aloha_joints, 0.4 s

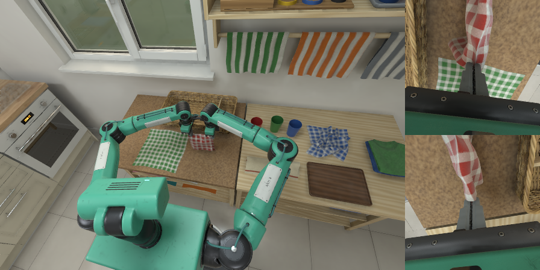R joints 93 24 -90 90 91 -90 -23, 621 -61 159, 3 0 -100, 100 0 3, 2. L joints 89 25 -85 91 88 -93 -24, 619 70 158, 3 -1 -100, -100 0 -3, 2. Torso joints 542. Base. Camera 19 -242 1038, 55 22 -80, 23 -97 -11
[1.557, 0.438, -1.483, 1.596, 1.531, -1.630, -0.418, 0.02, 1.618, 0.416, -1.565, 1.576, 1.583, -1.578, -0.408, 0.02, 0.542, 0.000, 0.000, 0.000]

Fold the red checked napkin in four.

[1.520, 0.489, -1.508, 1.768, 1.435, -1.578, -0.300, 0.03, 1.585, 0.466, -1.590, 1.749, 1.481, -1.519, -0.282, 0.02, 0.542, 0.000, 0.000, 0.000]
